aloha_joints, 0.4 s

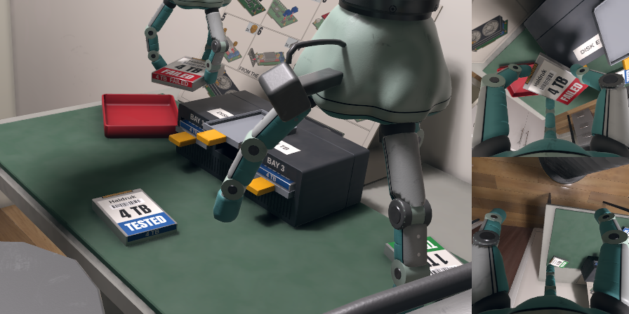R joints 104 7 -73 102 -121 133 141, 381 40 216, 0 0 -100, 0 100 0, 142, tips 0 -82 147, 71 41 147, -71 41 147. L joints -30 127 -3 72 -69 82 -115, 430 612 140, 1 0 -100, 28 -96 1, 72, tips 0 44 146, 36 -21 146, -39 -23 146. Torso joints 305. Camera 168 -309 448, 31 85 -43, 95 -31 9
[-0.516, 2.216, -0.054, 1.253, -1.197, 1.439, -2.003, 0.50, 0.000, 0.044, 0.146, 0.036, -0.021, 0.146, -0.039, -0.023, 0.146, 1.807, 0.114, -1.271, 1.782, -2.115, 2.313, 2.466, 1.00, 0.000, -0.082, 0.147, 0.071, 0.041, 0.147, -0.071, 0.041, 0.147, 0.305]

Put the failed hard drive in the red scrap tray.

[-0.600, 2.104, -0.113, 0.987, -1.167, 1.486, -1.965, 0.40, 0.000, 0.027, 0.142, 0.017, -0.010, 0.140, -0.018, -0.009, 0.140, 1.807, 0.114, -1.272, 1.782, -2.115, 2.313, 2.465, 1.00, 0.000, -0.082, 0.147, 0.071, 0.041, 0.147, -0.071, 0.041, 0.147, 0.305]
